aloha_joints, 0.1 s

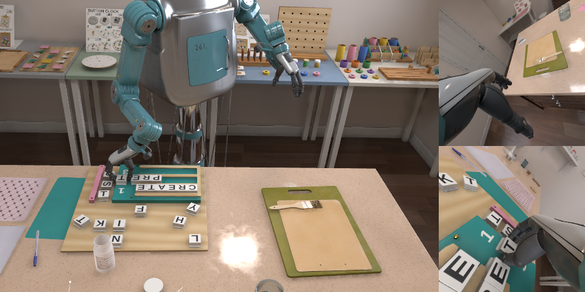R joints -17 7 17 108 -23 -107 109, 175 -452 41, 0 0 -100, -63 -78 0, 32, tips 15 24 125, 21 70 125, 4 70 125. L joints 24 31 -31 141 20 -111 46, 368 180 290, 0 0 -100, -100 0 0, 96, tips 15 12 123, 21 -106 124, 4 -106 125. Torso joints 552. Base. Camera 1262 -1027 960, -60 59 -54, 67 74 5
[0.424, 0.540, -0.533, 2.455, 0.341, -1.936, 0.806, 1.00, 0.015, 0.012, 0.123, 0.021, -0.106, 0.124, 0.004, -0.106, 0.125, -0.297, 0.131, 0.302, 1.883, -0.394, -1.870, 1.902, 0.33, 0.015, 0.024, 0.125, 0.021, 0.070, 0.125, 0.004, 0.070, 0.125, 0.552, 0.000, 0.000, 0.000]

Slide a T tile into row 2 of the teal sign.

[0.424, 0.539, -0.533, 2.454, 0.341, -1.937, 0.806, 1.00, 0.015, 0.012, 0.123, 0.021, -0.106, 0.124, 0.004, -0.106, 0.125, -0.252, 0.103, 0.254, 1.866, -0.437, -1.898, 1.922, 0.17, 0.016, 0.030, 0.124, 0.021, 0.066, 0.124, 0.004, 0.068, 0.125, 0.552, 0.000, 0.000, 0.000]
